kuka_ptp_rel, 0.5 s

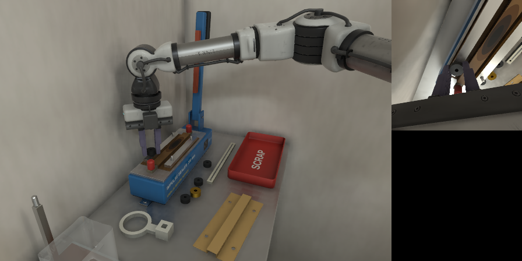R joints 31 98 -101 79 -80 81 73, 837 75 97, 0 0 -100, -46 -89 0, 23. Torso joints 687. Base. Camera 345 405 428, 64 -64 -43, -71 -71 0

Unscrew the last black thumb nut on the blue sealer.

PTP_REL {A1 -0.31, A2 1.33, A3 -1.77, A4 0.04, A5 1.64, A6 -1.35, A7 53.98}
GRIP(34.2)
